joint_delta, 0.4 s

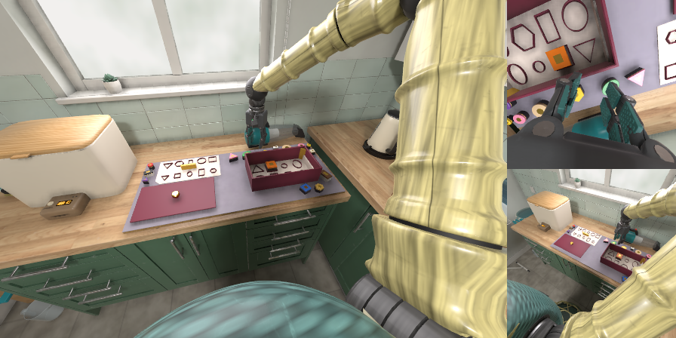R joints 142 26 19 100 -40 -55 70, 761 -277 141, 0 0 -100, 69 73 0, 45. Torso joints 637. Base. Head -20 42. Camera 129 -29 582, 69 -26 -67, -35 -94 0

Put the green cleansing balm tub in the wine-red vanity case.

R468449495443553505636500 B500500500
